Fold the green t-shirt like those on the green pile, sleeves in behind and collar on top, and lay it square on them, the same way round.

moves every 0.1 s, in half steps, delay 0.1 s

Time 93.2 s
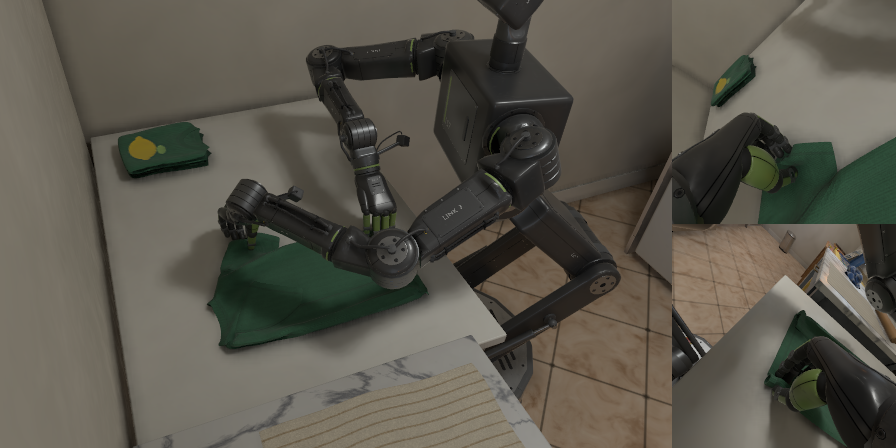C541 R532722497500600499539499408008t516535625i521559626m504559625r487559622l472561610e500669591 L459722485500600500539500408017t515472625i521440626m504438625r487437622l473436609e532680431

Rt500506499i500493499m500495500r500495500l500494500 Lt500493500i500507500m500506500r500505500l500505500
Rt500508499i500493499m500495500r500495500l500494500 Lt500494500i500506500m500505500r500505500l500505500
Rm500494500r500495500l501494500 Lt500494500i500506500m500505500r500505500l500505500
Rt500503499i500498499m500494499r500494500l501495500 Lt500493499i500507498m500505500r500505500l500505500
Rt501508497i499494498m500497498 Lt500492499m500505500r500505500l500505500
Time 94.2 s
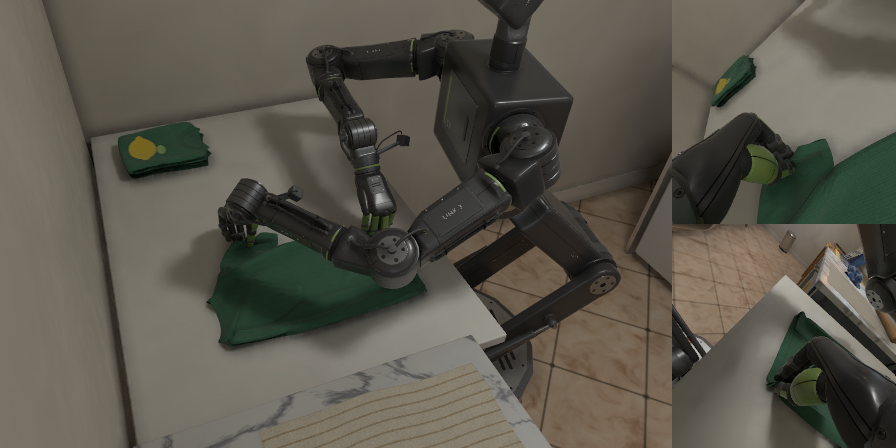C541 R532722497500600499539499408000t514540625i520553626m504552626r487547622l473549610e500669591 L459722485500600500539500408000t515465626i522451625m504450626r487452622l472451609e532680431

hold
Li496522489
hold
hold
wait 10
R502498501 L502486499502500501500
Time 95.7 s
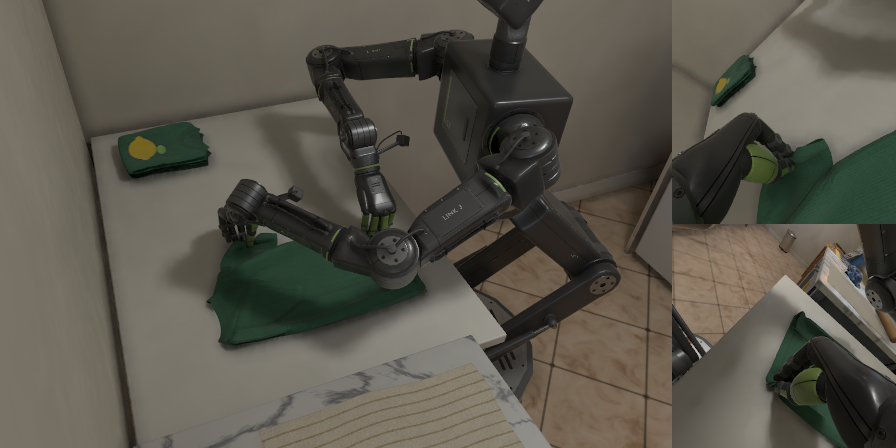C541 R532722497500600499539500408000t514540625i521553626m504552626r487547622l473549610e500668591 L459722485500600500539500408000t515462625i522450626m506450625r487453622l472451609e532680430

R502492501504500501500 L503472497
R502488499 L503464495505500503500t505461479
R503486497502500501500 L506460492
R503486497502500501500 L507460488504500501500
R505486497503500503500 L509460485507500502500
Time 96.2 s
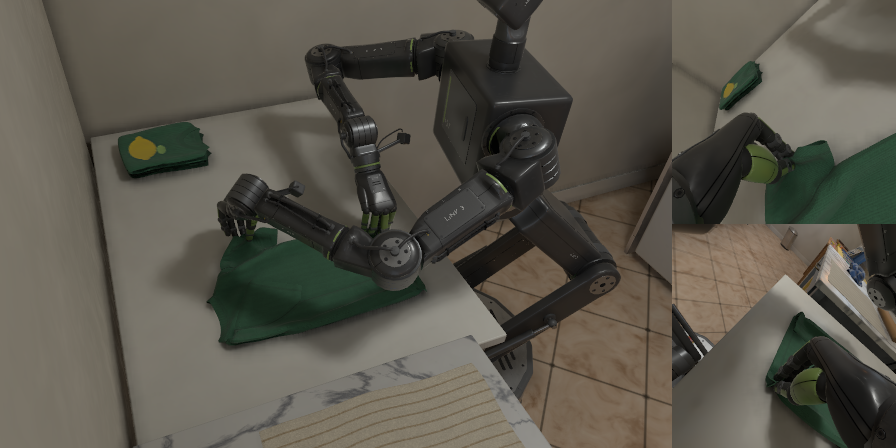C541 R532720497500600502539502408000t514541625i521553626m504552626r487547622l473549610e499667589 L459715484499600503539503408000t515462625i522450626m506450625r487453622l472451609e533678428

R505486495505500503500 L510460481507500502500
R504486493504500501500 L512460474505500503500
R506486490504500501500 L512460468507500502500
R508486490504500501500 L515464463507500502500
R507488488505500503500 L516468459507500502500
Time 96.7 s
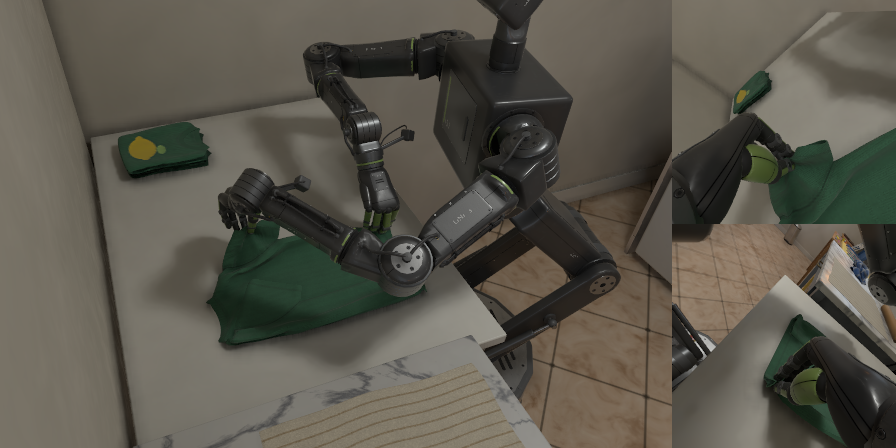C541 R533717495498600506539506408000t514541625i521553626m504552626r487547622l473549610e498664585 L462705478496600509539510408000t515462625i522450626m506450625r487453622l472451609e537676422

R507488488 L520472456507502502500
R509490485502500501500 L520476451507500502500e528490466
R509492485505500503500 L522480449507500502500e531494467
R509494485505500503500 L521486447507500502500e532502471
R509496485504500501500 L521496447507500502500e534506473
